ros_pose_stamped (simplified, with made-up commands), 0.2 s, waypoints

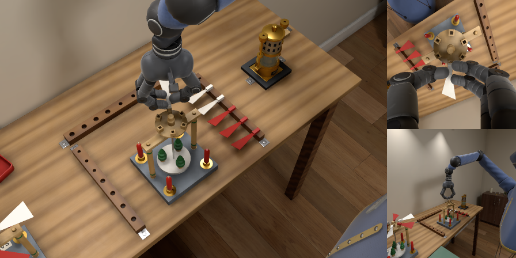R 661 45 1090, 3 3 -100, 66 75 4, 3, tips 0 -16 159, 15 9 160, -15 9 160. Base. Camera 192 506 1972, 35 -42 -84, -76 -64 0
pose: {position: {x: 0.6614, y: 0.0446, z: 1.0898}, orientation: {x: 0.354, y: 0.935, z: 0.020, w: 0.010}}
gripper: {position: 0.0027}
thumb: {thumb_x: 0.0000, thumb_y: -0.0159, thumb_z: 0.1593}
index: {index_x: 0.0152, index_y: 0.0093, index_z: 0.1601}
middle: {middle_x: -0.0152, middle_y: 0.0094, middle_z: 0.1603}
base: {forward: 0.0000, left: 0.0000, turn_left: 0.000}

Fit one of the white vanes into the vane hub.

pose: {position: {x: 0.6614, y: 0.0449, z: 1.0792}, orientation: {x: 0.354, y: 0.935, z: 0.020, w: 0.010}}
gripper: {position: 0.0000}
thumb: {thumb_x: 0.0000, thumb_y: -0.0110, thumb_z: 0.1566}
index: {index_x: 0.0152, index_y: 0.0060, index_z: 0.1583}
middle: {middle_x: -0.0152, middle_y: 0.0078, middle_z: 0.1598}
base: {forward: 0.0000, left: -0.0001, turn_left: 0.000}
